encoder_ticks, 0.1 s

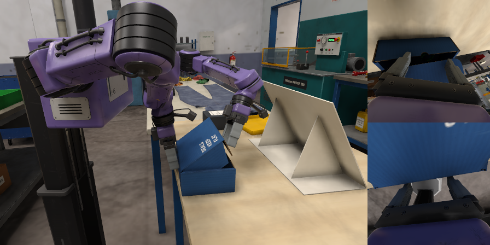R joints 106 35 57 140 -89 -77 -59, 311 -86 68, 17 3 -99, 15 -99 0, 88. L joints 88 12 79 69 -31 -88 -102, 489 -56 109, -35 -37 -86, 11 -93 35, 88. Torso joints 831. Base. Camera 397 -770 413, -7 95 -31, 100 6 -4
3256,2444,2693,3639,1038,1167,1381,88,3049,2190,2952,2839,1694,1051,885,88,831,0,0,2048

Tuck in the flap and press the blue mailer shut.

3255,2441,2692,3635,1037,1167,1380,88,3060,2094,2938,2710,1757,900,855,88,831,0,0,2048
